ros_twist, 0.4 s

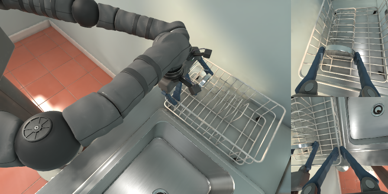R 713 -91 124, 25 -6 -97, -71 -69 -14, 4. L 863 12 84, 58 -32 -75, -70 -67 -26, 106. Camera 538 -395 664, 10 51 -86, 99 -9 7

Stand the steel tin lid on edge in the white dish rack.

right_twist: {linear: {x: 0.000, y: 0.000, z: 0.000}, angular: {x: 0.00, y: 0.00, z: 0.00}}
right_gripper: {position: 0.028}
left_twist: {linear: {x: 0.000, y: -0.001, z: -0.003}, angular: {x: 0.00, y: 0.00, z: 0.00}}
left_gripper: {position: 0.121}
